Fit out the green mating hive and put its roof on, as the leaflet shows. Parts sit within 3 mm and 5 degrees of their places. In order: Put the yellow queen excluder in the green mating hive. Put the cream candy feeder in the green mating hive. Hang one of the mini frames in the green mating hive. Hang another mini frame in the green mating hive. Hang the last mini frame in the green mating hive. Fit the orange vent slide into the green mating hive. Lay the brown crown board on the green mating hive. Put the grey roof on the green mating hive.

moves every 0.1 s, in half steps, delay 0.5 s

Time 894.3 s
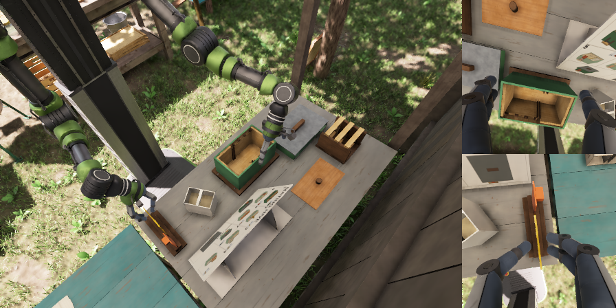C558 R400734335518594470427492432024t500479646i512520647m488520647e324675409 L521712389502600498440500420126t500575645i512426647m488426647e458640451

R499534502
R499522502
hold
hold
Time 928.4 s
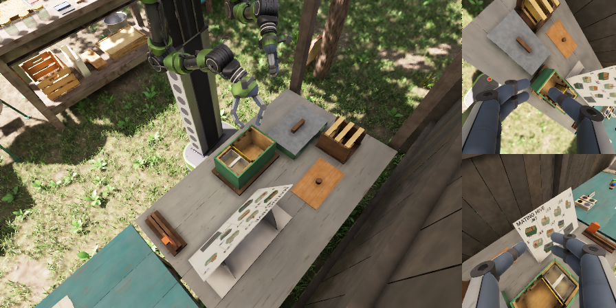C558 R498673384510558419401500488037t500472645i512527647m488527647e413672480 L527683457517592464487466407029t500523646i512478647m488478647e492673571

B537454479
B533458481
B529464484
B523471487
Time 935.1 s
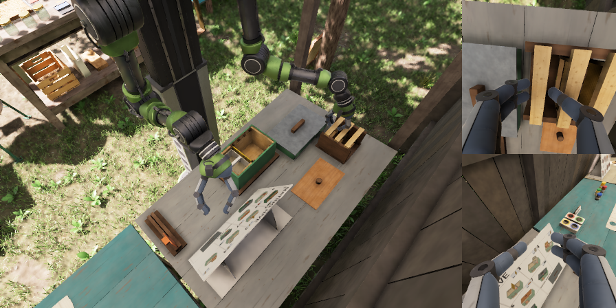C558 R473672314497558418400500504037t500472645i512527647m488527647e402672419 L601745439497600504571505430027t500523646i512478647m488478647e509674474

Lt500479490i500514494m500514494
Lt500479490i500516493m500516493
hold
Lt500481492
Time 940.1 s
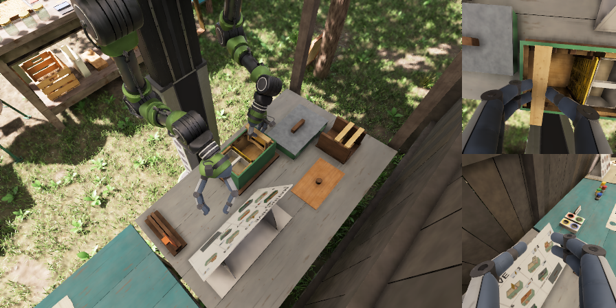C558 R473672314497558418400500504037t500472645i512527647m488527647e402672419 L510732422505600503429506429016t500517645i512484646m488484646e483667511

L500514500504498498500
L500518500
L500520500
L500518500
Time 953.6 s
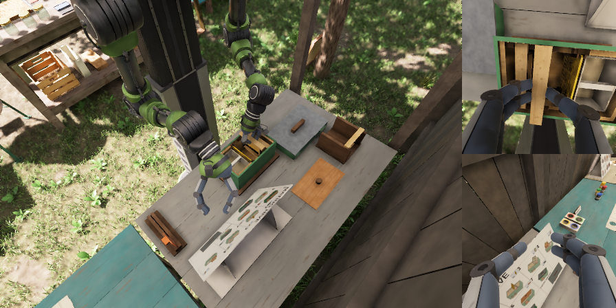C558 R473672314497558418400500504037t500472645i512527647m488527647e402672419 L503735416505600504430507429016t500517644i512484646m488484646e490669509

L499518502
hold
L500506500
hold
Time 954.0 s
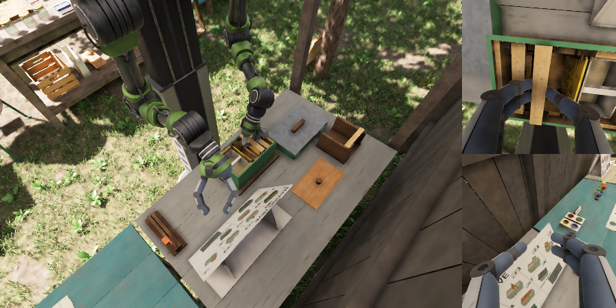C558 R473673314497558418400500504037t500472645i512527647m488527647e402672419 L503739416505600505430508429016t500517644i512484646m488484646e491669508

hold
hold
Lt500491497i500508497m500508497
Lt500501500i500501500m500501500
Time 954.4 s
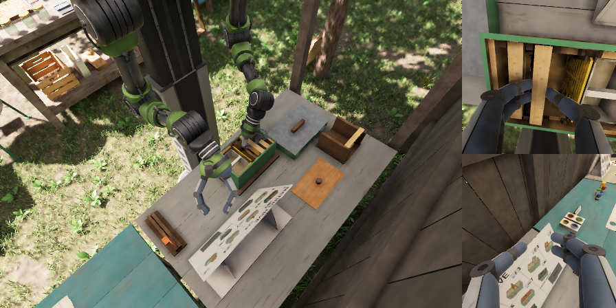C558 R473672314497558418400500504037t500472645i512527647m488527647e402672419 L503741416505600505430508429016t500517644i512484646m488484646e491669507

Lt500501500i500499500m500499500
Lt500501500i500498500m500498500
L497500500
hold
L497498500
L500494500
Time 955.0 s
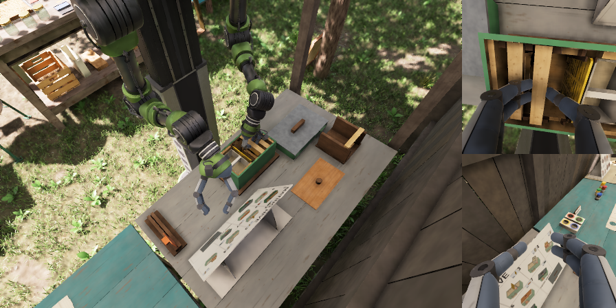C558 R473672314497558418400500504037t500472645i512527647m488527647e402672419 L503742416505600505430508429019t500519644i512483646m488483646e491669507

L500492500
L499490502
L499492502t500501500i500499500m500499500
hold
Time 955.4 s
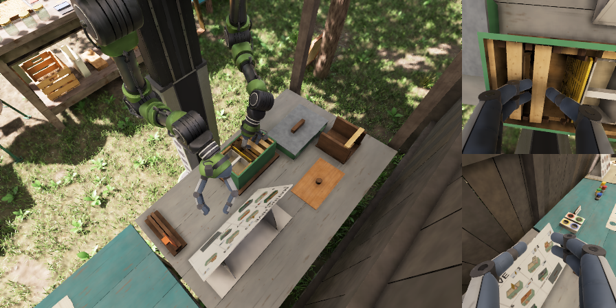C558 R473673314497558418400500504037t500472645i512527647m488527647e402672419 L503742416505600505430508429021t500519645i512481646m488481646e491669507

Lt500502500i500498500
Lt500502501m500499500
hold
hold
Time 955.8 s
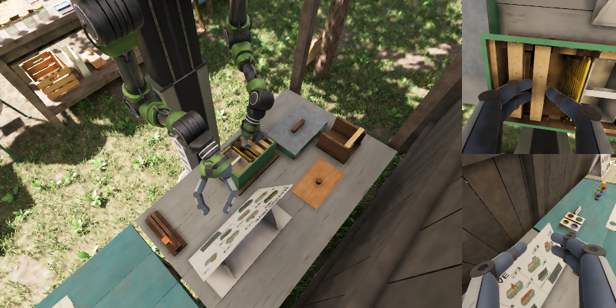C558 R473672314497558418400500504037t500472645i512527647m488527647e402672419 L503740416505600505430508429021t500519644i512481646m488481646e491669507

L500478500
L500456500
L504436501
L513428502501498498500t500502500i500499500m500498500
L538440503500486500500
L565460504500474500500i500499500
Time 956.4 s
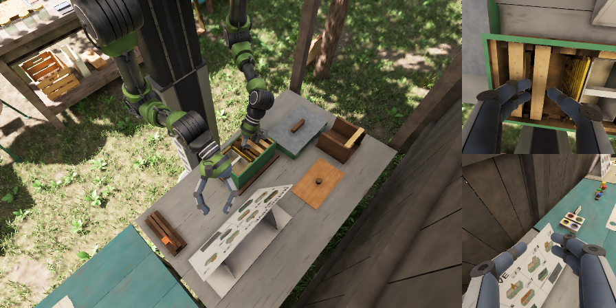C558 R473673314497558418400500504037t500472645i512527647m488527647e402672419 L503740416505600505430508429026t500522645i512479646m488479646e491669508

L591484505500462500500
L605498506500458500500
L614506508500456500500
L617508507498454499500
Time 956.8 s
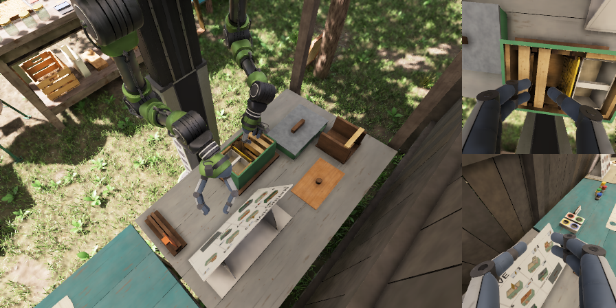C558 R473672314497558418400500504037t500472645i512527647m488527647e402672419 L504729416506600505431508428027t500523645i512479646m488479646e491669508

L617508507500454497500
L617508507500454497500
L617508507501454498500
L617508507501454498500
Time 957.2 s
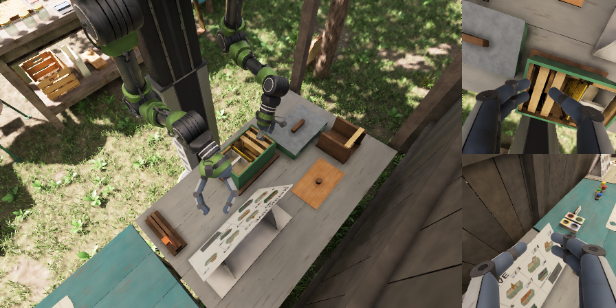C558 R473672314497558418400500504037t500472645i512527647m488527647e402672419 L520726416503600506448507415029t500524645i512478646m488478646e485670504

L617508507498456499500
L617506507498456499500
L617506507498454499500
L617506507501454498500
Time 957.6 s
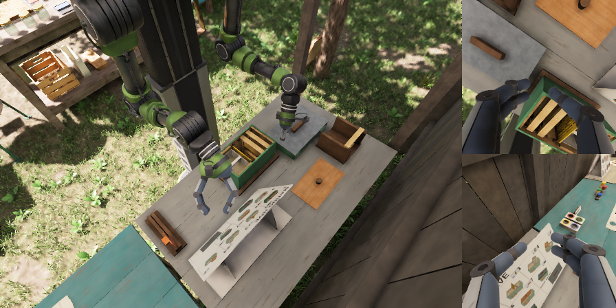C558 R473673314497558418400500504037t500472645i512527647m488527647e402672419 L540728417502600506473507404029t500524645i512478646m488478646e483672494

L616506509500454497500
L614506508500456497500
L614506508500456497500
L614506508500454497500
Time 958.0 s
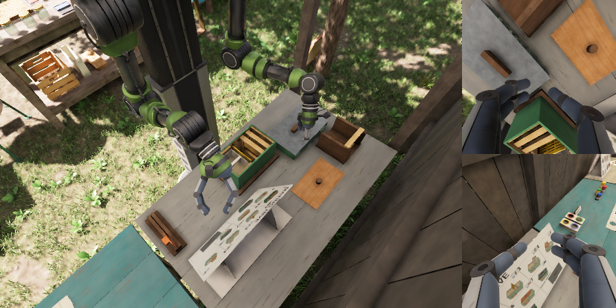C558 R473673314497558418400500504037t500472645i512527647m488527647e402672419 L561729418500600506500506400029t500524645i512478646m488478646e490674484

L616506509498454499500
L616506509498454499500
L614506508498456499500
L610506507501458498500
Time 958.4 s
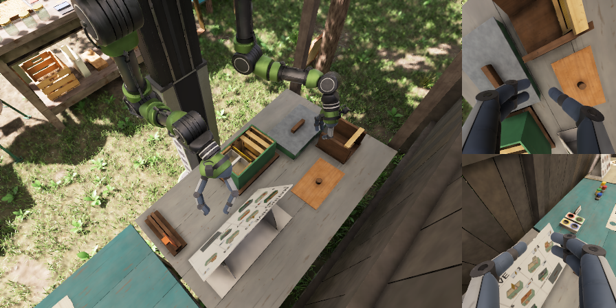C558 R473673314497558418400500504037t500472645i512527647m488527647e402672419 L581731419498600506528506404029t500524645i512478646m488478646e501675476

L594504505501464498500
L572502504500472497500
L542500504500482497500
hold
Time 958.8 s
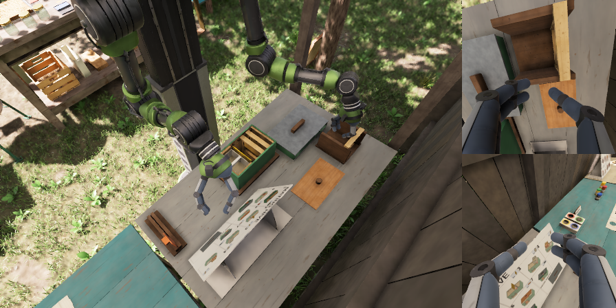C558 R473673314497558418400500504037t500472645i512527647m488527647e402672419 L602732420497600504553506415029t500524645i512478646m488478646e514673470

hold
hold
hold
hold
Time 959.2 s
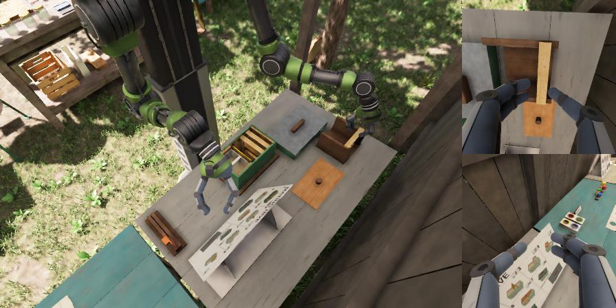C558 R473673314497558418400500504037t500472645i512527647m488527647e402672419 L618734421496600504569505428029t500524645i512478646m488478646e527670465

L497518500
L497536500
L497546500
L497544500
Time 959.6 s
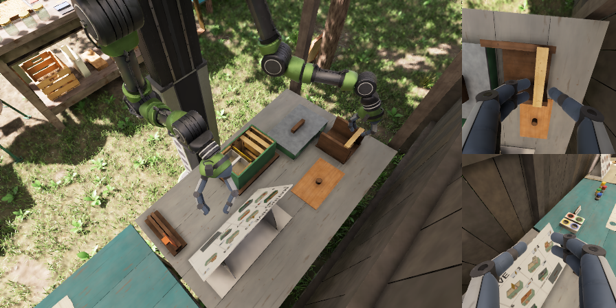C558 R473672314497558418400500504037t500472645i512527647m488527647e402672419 L619733421497600504571505430029t500524645i512478646m488478646e529669465

L497538500500500500500
L496532502
L497520500
hold
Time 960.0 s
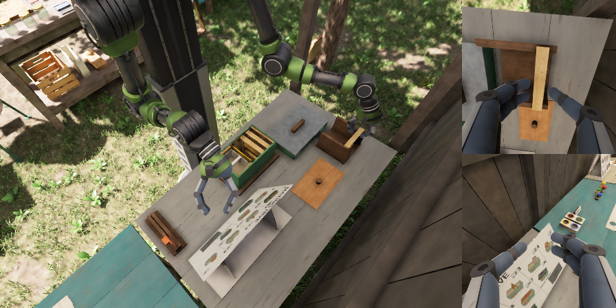C558 R473673314497558418400500504037t500472645i512527647m488527647e402672419 L619737421497600504571505430029t500524645i512478646m488478646e529669464

hold
Lt500496500i500504500m500503500
Lt500495500m500504500
Lt500495500i500504500
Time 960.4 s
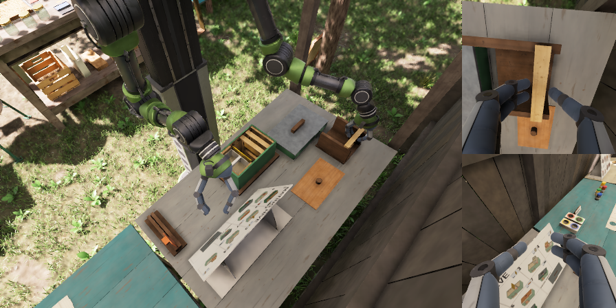C558 R473672314497558418400500504037t500472645i512527647m488527647e402672419 L619744421496600504571506430029t500524645i512478646m488478646e530668464

Lt500495500i500504500m500504500
Lt500495500i500505500m500504500
Lt500501500i500499500m500501500
Lt500492497i500506498m500505498
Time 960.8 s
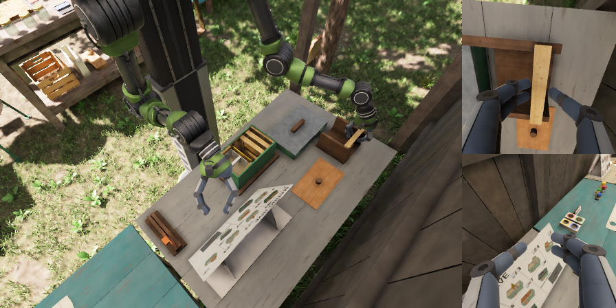C558 R473672314497558418400500504037t500472645i512527647m488527647e402672419 L619745421496600504571505430026t500522645i512480646m488479646e530668464

Lt500484493i500512495m500511496
Lt500478489i500517493m500515494
Lt500480490m500515494
Lm500516494
Lt500482492
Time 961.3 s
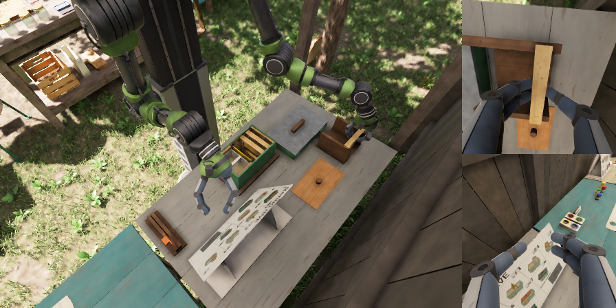C558 R473673314497558418400500504037t500472645i512527647m488527647e402672419 L619745421496600504571505430020t500519646i512482647m488482647e530668464

hold
hold
L499476502
L499450502
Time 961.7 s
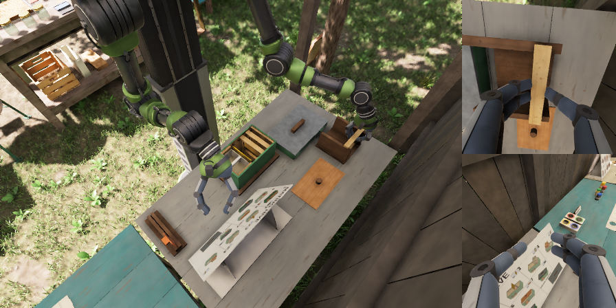C558 R473673314497558418400500504037t500472645i512527647m488527647e402672419 L619745421496600504571505430016t500516644i512483646m488482646e530668464

L499420502
L497400500
L497388500
L494386501
L478394499500506500500
L458408496502512501500
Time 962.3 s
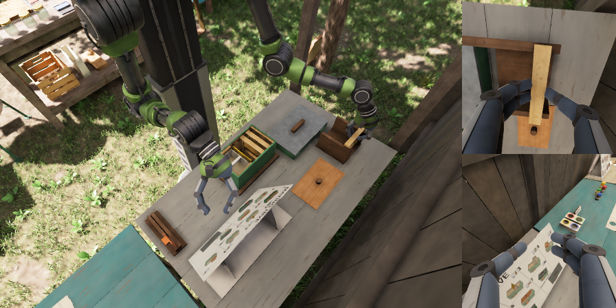C558 R473673314497558418400500504037t500472645i512527647m488527647e402672419 L619742421497600504571505430016t500516644i512483646m488482646e530669464

L428436493502526501500
L402460491502536501500
L381480489499544502500
L374488488499546502500
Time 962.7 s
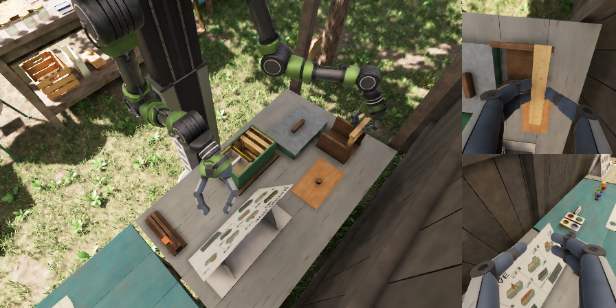C558 R473672314497558418400500504037t500472645i512527647m488527647e402672419 L619724421497600504571505430016t500516644i512483646m488482646e528669465

L371492489499548502500
L371494489500548500500
L370494487500548500500
L370494487502548501500
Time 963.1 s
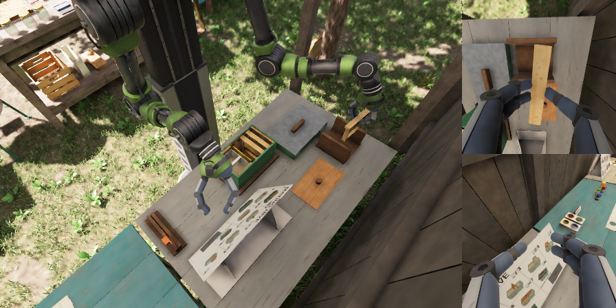C558 R473673314497558418400500504037t500472645i512527647m488527647e402672419 L608711420497600505561505421016t500516644i512483646m488482646e522671466

L370494487500548503500
L371494489500546503500
L371494489499546502500
L371494489500548500500
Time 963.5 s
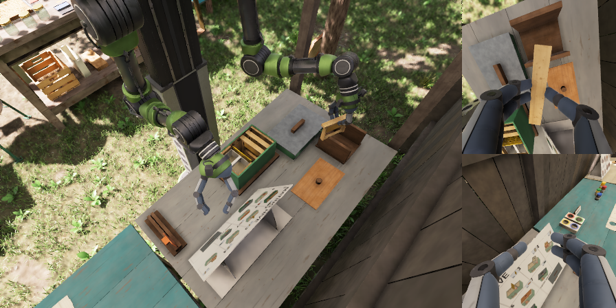C558 R473672314497558418400500504037t500472645i512527647m488527647e402672419 L587710418499600505537505407016t500516644i512483646m488482646e508674472

L371494489500548500500
L371494489499548502500
L370494490499546502500
L370494490499546502500
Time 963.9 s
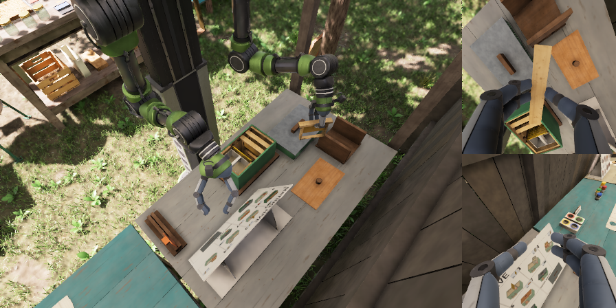C558 R473673314497558418400500504037t500472645i512527647m488527647e402672419 L564709416500600506509506401016t500516644i512483646m488482646e495675480

L371492489499548502500t500483493i500518493m500517493
L371494489500548503500
L372496487500548503500
L377500488502546501500
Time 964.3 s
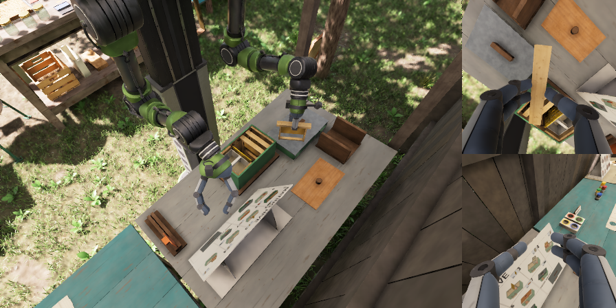C558 R473673314497558418400500504037t500472645i512527647m488527647e402672419 L542708413503600506480506402016t500516644i512483646m488482646e488673489

L393516490500540500500
L412538491499532502500
L441566496499520502500
L467586498
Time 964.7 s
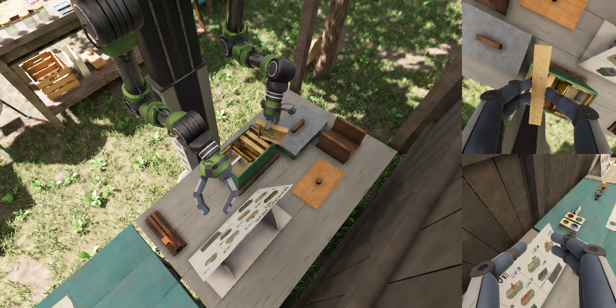C558 R473672314497558418400500504037t500472645i512527647m488527647e402672419 L519706412504600505453506412016t500516644i512483646m488483646e488671499

L486596499
L494598501
L499588502
L500572503
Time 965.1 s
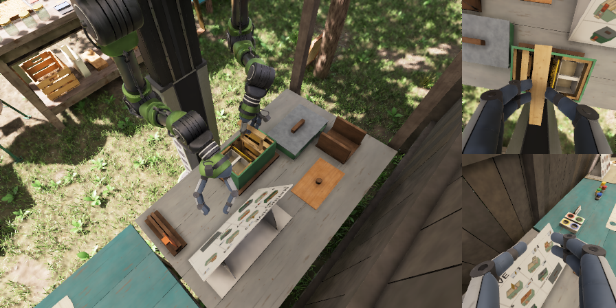C558 R473673314497558418400500504037t500472645i512527647m488527647e402672419 L500709410506600504433507426016t500516644i512483646m488483646e494671503

L499544502
L499522502
L500506500
hold
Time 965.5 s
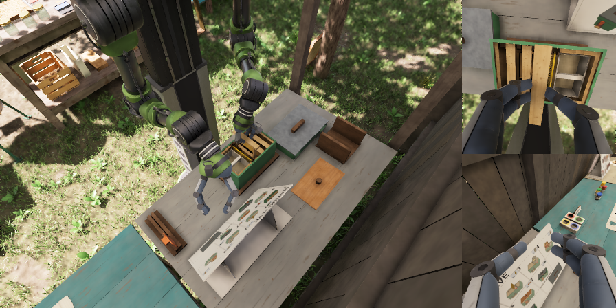C558 R473672314497558418400500504037t500472645i512527647m488527647e402672419 L496724409505600504430506429016t500516644i512483646m488483646e496670505

hold
hold
L500506500
L498514499503500500500
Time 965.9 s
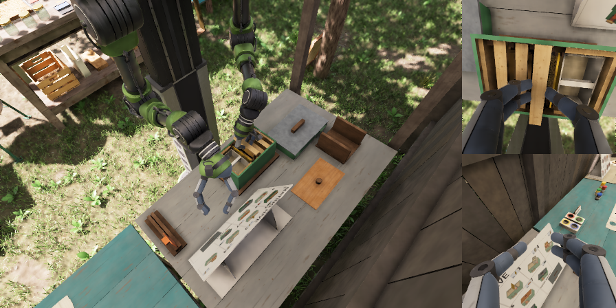C558 R473673314497558418400500504037t500472645i512527647m488527647e402672419 L496734409505600503430506429016t500516644i512483646m488483646e496670505

L498520499
L498520499
L500518500
L500518500
L499518502
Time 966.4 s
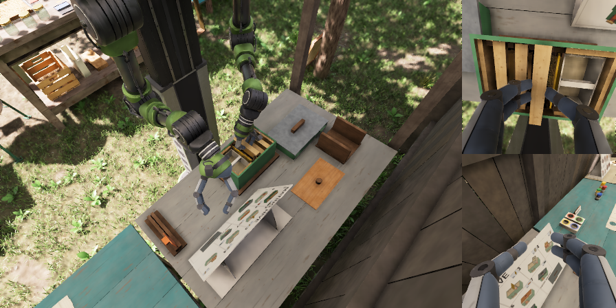C558 R473673314497558418400500504037t500472645i512527647m488527647e402672419 L496735409505600503430506429016t500516644i512483646m488483646e496670505

L499518502
hold
hold
hold
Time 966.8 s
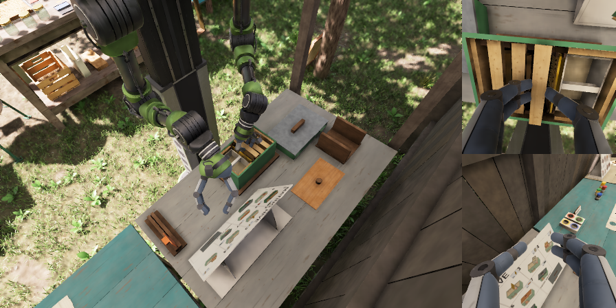C558 R473673314497558418400500504037t500472645i512527647m488527647e402672419 L496738409505600505430507429016t500516644i512483646m488483646e496671504

hold
Lt500491497i500509497m500509497
Lt500501500i500501500m500501500
Lt500501500i500499500m500498500
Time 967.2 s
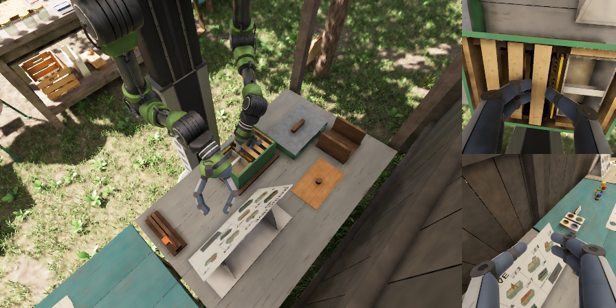C558 R473672314497558418400500504037t500472645i512527647m488527647e402672419 L496741409505600505430507429016t500516644i512483646m488483646e496671503

Lt500502500i500498500m500498500
hold
hold
hold
L498496499
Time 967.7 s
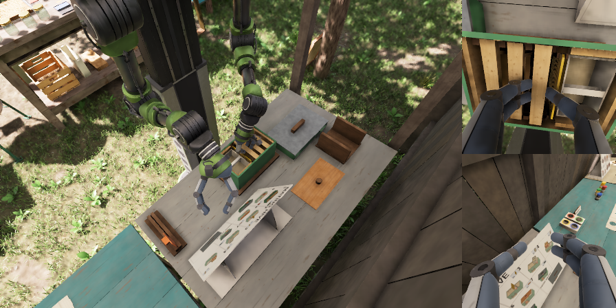C558 R473673314497558418400500504037t500472645i512527647m488527647e402672419 L496741409505600505430507429018t500517645i512483646m488482646e496671503

L500492500t500502500
L499490502
L499492502
Lt500501500i500499500
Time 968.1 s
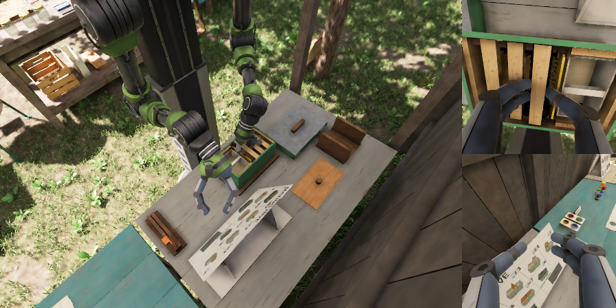C558 R473672314497558418400500504037t500472645i512527647m488527647e402672419 L496741409505600505430507429021t500518645i512480647m488480646e496671503

Lt500501501
Lt500502501m500499500
hold
hold
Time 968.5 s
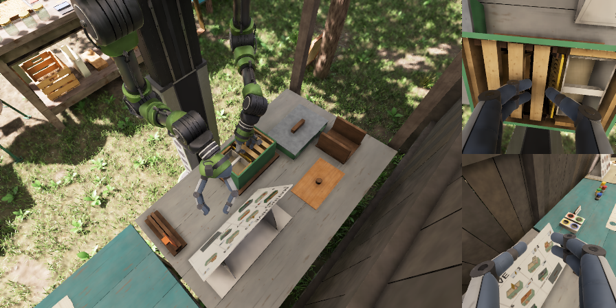C558 R473673314497558418400500504037t500472645i512527647m488527647e402672419 L496740409505600505430507429022t500519645i512480647m488480646e496671503

R493506500508502499500 L499480502
R486512499518504499500 L500458500
R480520497531508496500 L502436501
R475524496539510494500 L508426499500500497500t500504500i500496500m500496500
